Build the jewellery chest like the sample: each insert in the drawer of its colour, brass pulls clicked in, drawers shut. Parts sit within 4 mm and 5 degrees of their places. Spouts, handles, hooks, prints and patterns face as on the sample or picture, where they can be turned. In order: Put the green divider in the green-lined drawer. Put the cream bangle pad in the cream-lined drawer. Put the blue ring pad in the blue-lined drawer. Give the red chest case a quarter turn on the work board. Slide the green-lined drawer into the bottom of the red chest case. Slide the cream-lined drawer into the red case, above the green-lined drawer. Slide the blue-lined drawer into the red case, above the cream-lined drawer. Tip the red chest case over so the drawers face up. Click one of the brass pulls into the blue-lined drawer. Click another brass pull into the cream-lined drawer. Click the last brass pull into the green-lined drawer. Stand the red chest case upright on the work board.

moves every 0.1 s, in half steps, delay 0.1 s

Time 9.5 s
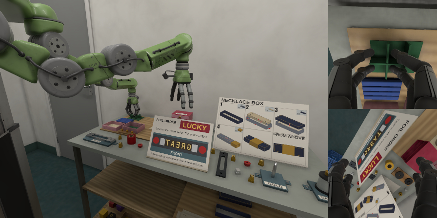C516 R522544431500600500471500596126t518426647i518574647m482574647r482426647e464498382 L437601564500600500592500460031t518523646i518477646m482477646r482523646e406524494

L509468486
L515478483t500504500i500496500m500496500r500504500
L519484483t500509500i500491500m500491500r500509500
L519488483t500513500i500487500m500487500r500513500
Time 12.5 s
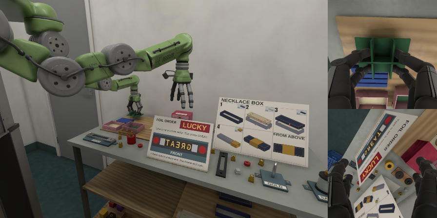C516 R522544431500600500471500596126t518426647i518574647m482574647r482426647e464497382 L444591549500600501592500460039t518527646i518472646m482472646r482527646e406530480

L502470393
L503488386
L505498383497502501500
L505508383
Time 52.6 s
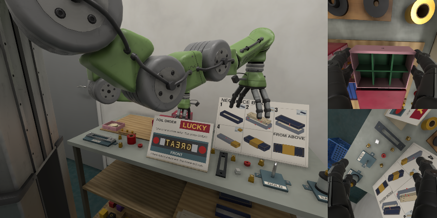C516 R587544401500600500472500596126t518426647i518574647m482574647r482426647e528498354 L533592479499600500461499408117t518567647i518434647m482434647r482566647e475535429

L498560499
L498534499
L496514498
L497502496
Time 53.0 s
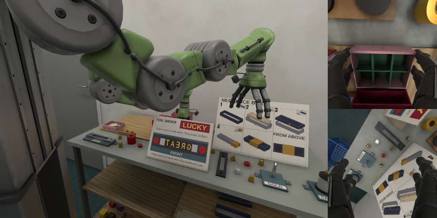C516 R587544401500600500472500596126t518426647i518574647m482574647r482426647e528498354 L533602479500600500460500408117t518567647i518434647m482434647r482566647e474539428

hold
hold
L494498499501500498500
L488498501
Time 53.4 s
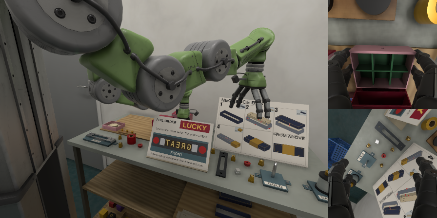C516 R587544401500600500472500596126t518426647i518574647m482574647r482426647e528498354 L532602479500600500461500408117t518567647i518434647m482434647r482566647e474539428

L485498504
L482498505
L482500505
L485500504t500492502r500485503
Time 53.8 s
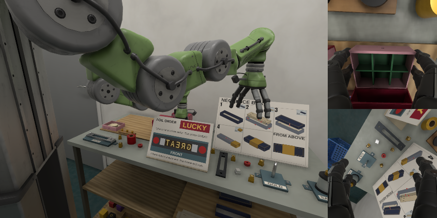C516 R587544401500600500472500596126t518426647i518574647m482574647r482426647e528498354 L529602480500600500461500408117t518567647i518434647m482434647r482566647e472540428

L485500504
L482500505
L472498509
L463498513
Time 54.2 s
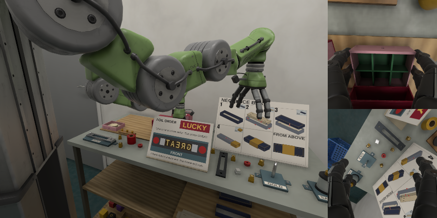C516 R587544401500600500472500596126t518426647i518574647m482574647r482426647e528498354 L526602482500600500461500408117t518567647i518434647m482434647r482566647e469541428

L465498512
L474498508
L488498503
L496498500
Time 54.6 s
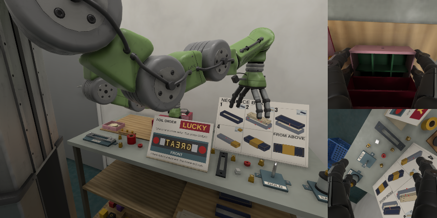C516 R587544401500600500472500596126t518426647i518574647m482574647r482426647e528498354 L520602484501600500461500408117t518567647i518434647m482434647r482566647e467541428

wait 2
L499498497t500494501i500510502m500511502r500489502
Lt500498501i500503501m500504501r500496501
Lt500501500i500499500m500499500r500501500
Lt500501500i500499500m500499500r500501500
Lt500501500i500498500m500498500r500501500
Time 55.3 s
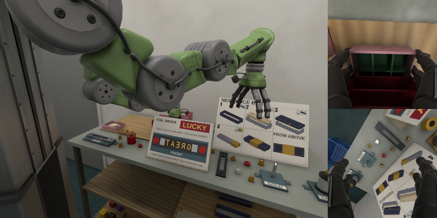C516 R587544401500600500472500596126t518426647i518574647m482574647r482426647e528498354 L520603484500600500461500408121t518569647i518432647m482432647r482569647e467541428

L501496498t500502500i500498500m500498500r500502500
L503488495t500505500i500495500m500495500r500505500
L505476494t500504500i500496500
L507454494500502500500
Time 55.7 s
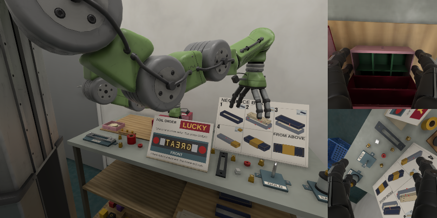C516 R587544401500600500472500596126t518426647i518574647m482574647r482426647e528498354 L521600484500600500460500408126t518574647i518427647m482427647r482573646e467540427

L504432495
L499410497500502500500e506468507
L488398501500506500500e506466510
L468404511500514500500
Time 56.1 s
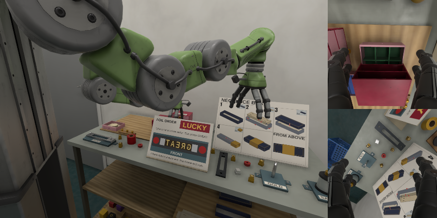C516 R587544401500600500472500596126t518426647i518574647m482574647r482426647e528498354 L520580484501600501457501410126t518574647i518426647m482426647r482574646e468534428

L443420522500522500500
L419446530497532501500
L401466535499540502500
L392486537499546502500
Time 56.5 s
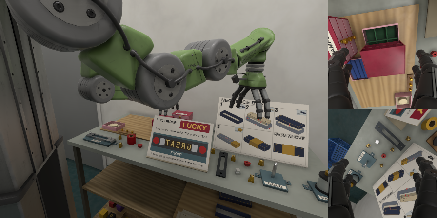C516 R587544401500600500472500596126t518426647i518574647m482574647r482426647e528498354 L503570491501600500436501423126t518574647i518426647m482426647r482574646e462530429

L388498536499546502500
L385506532500546500500
L385512528500548500500
L384516525501548503500
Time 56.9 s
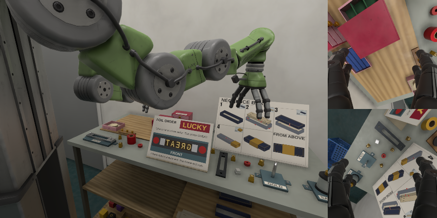C516 R587544401500600500472500596126t518426647i518574647m482574647r482426647e528498353 L482572498501600499415501447126t518574647i518426647m482426647r482574646e453533430

L384518520501546503500
L383522518502546501500
L384524516502546501500
L386526512501546503500
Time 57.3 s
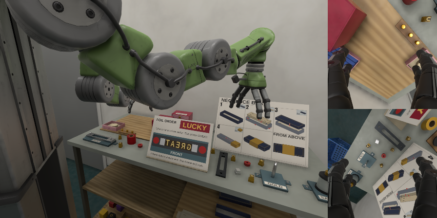C516 R587544401500600500472500596126t518426647i518574647m482574647r482426647e528498353 L457576502501600500402501478126t518574647i518426647m482426647r482574646e446539430

L386528508501546503500
L385530505501546503500
L386534502501546503500
L390540499502544501500
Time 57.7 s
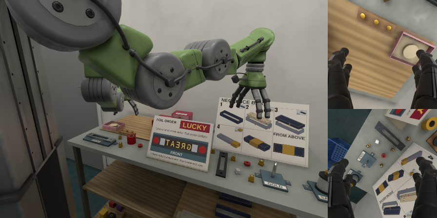C516 R587544401500600500472500596126t518426647i518574647m482574647r482426647e528498353 L430584504501600500401501517126t518574647i518426647m482426647r482574646e439546432

L397544498502540501500
L413548497501532503500
L434548495501526503500
L458538496501516503500
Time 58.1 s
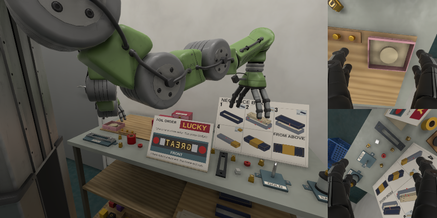C516 R587544401500600500472500596126t518426647i518574647m482574647r482426647e528498353 L414594504501600500407501537126t518574647i518427647m482426647r482574646e433553432

L479526497502508501500i500499500
L494512499
L498502499
hold
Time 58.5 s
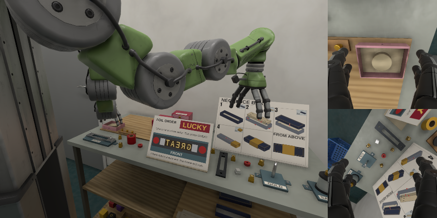C516 R587544401500600500472500596126t518426647i518574647m482574647r482426647e528498353 L411597504500600500409500540126t518574647i518425647m482426647r482574646e432554432

hold
L499506497
L499514497
L499524497
L498530499
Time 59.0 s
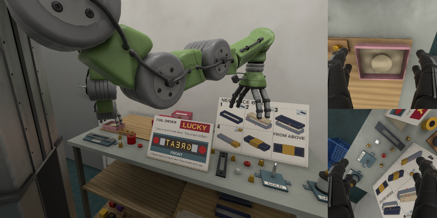C516 R587544401500600500472500596126t518426647i518574647m482574647r482426647e528498353 L411601504500600500408500540126t518574647i518425647m482426647r482574646e433555432

L498526499
L498518499500500500500t500497500i500503500m500503500r500497500
L497508496t500492500i500509500m500505500r500495500
Lt500491500i500510500r500495500
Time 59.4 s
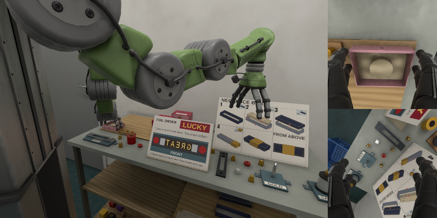C516 R587544401500600500472500596126t518426647i518574647m482574647r482426647e528498353 L411605504500600500408500540126t518572647i518428647m482428647r482572647e433556431

Lt500497500i500503500m500504500r500495500
Lt500503500i500498500m500504500r500495500
Lt500501501i500503501m500501501r500499501
L499498497t500496501i500509502m500507502r500493502
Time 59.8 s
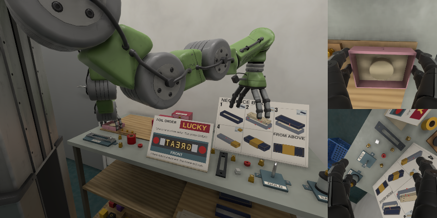C516 R587544401500600500472500596126t518426647i518574647m482574647r482426647e528498353 L411605504500600500408500540123t518570647i518431647m482431646r482568646e433556431

Lt500491502i500515503m500513504r500487504
Lt500489502i500517503m500516503r500483503
Lr500484503
L499496497t500491502
L499492497
